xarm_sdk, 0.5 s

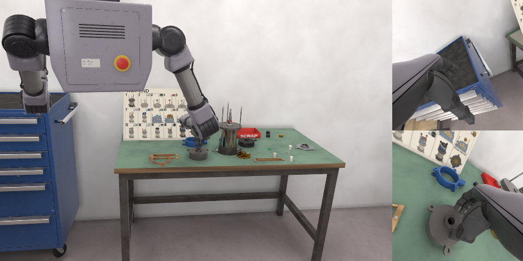R 446 -500 72, 0 1 -100, 83 -56 0, 45, tips 15 17 124, 23 77 125, 5 77 125, -11 40 66, -27 38 59. L 590 286 413, 0 0 -100, -100 0 0, 96, tips 15 12 123, 26 -105 124, 5 -106 125, -16 -106 122, -40 -102 103. Base. Camera -1033 46 653, 90 -32 -30, -32 -95 4
right.set_servo_cartesian([446.3, -499.9, 72.2, -179.8, -0.3, 56.1])
right.set_gripper_position(396)
right.move_thumb(15.2, 17.1, 124.0)
right.move_index(23.2, 77.1, 125.4)
right.move_middle(5.0, 76.7, 125.2)
right.move_ring(-11.3, 40.3, 66.2)
right.move_little(-27.1, 37.9, 59.1)
left.set_servo_cartesian([590.4, 285.8, 413.2, -180.0, 0.1, -90.0])
left.set_gripper_position(850)
left.move_thumb(15.0, 12.0, 123.1)
left.move_index(25.9, -105.5, 124.4)
left.move_middle(5.0, -106.2, 125.3)
left.move_ring(-16.1, -106.3, 121.7)
left.move_little(-39.7, -102.0, 103.2)
base.move(0.0, 0.0, 0.0)

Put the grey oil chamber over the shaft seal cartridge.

right.set_servo_cartesian([449.4, -499.3, 49.4, -180.0, -0.2, 56.1])
right.move_thumb(15.2, 16.9, 124.0)
right.move_index(23.4, 77.1, 125.4)
right.move_middle(5.0, 76.5, 125.1)
right.move_ring(-11.5, 40.0, 65.4)
right.move_little(-27.4, 37.8, 59.2)
left.set_servo_cartesian([589.7, 285.0, 412.8, -180.0, 0.0, -90.0])
left.move_index(25.9, -105.4, 124.4)
